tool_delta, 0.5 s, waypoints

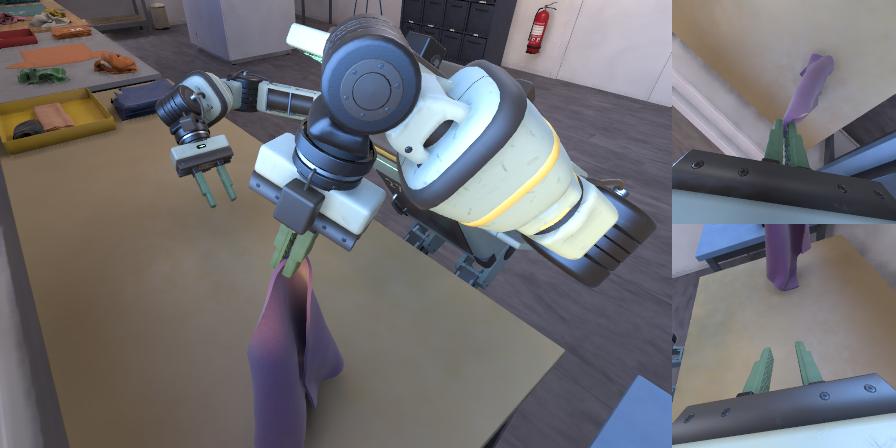R -231 436 648, 43 67 -60, -81 -1 -59, 32. L -52 280 298, -36 93 3, 84 34 -43, 5. Base. Camera 626, 0 61 79, 100 0 0

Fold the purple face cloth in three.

R501498501500505500500 L511487482501495478498 B500500500
